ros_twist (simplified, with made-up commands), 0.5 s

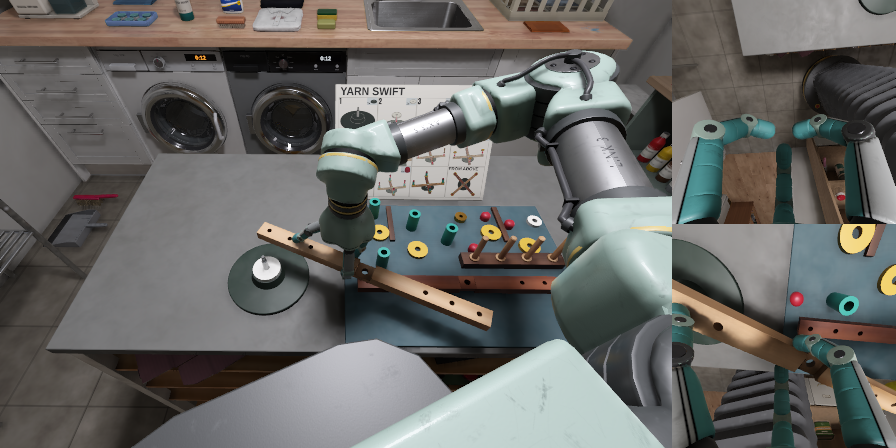R 401 -185 113, -1 0 -100, -75 -66 1, 85, tips 0 -106 133, 21 8 149, -21 8 149. L 381 319 294, 0 0 -100, 3 -100 0, 22, tips 0 19 133, 17 -10 133, -16 -10 133. Base. Head -24 50. Camera 96 -30 627, 59 -26 -77, -40 -92 0

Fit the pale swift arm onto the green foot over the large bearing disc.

right_twist: {linear: {x: 0.152, y: 0.183, z: 0.031}, angular: {x: 0.00, y: -0.01, z: -0.42}}
right_gripper: {position: 0.070}
right_thumb: {thumb_x: 0.000, thumb_y: 0.000, thumb_z: 0.000}
right_index: {index_x: 0.000, index_y: 0.000, index_z: 0.000}
right_middle: {middle_x: 0.000, middle_y: 0.000, middle_z: 0.000}
left_twist: {linear: {x: 0.000, y: 0.002, z: 0.000}, angular: {x: 0.00, y: 0.00, z: 0.00}}
left_gripper: {position: 0.022}
left_thumb: {thumb_x: 0.000, thumb_y: 0.000, thumb_z: 0.000}
left_index: {index_x: 0.000, index_y: 0.000, index_z: 0.000}
left_middle: {middle_x: 0.000, middle_y: 0.000, middle_z: 0.000}
cmd_vel: {linear: {x: 0.000, y: 0.000}, angular: {z: 0.000}}
head: {pan: 0.00, tilt: 0.00}
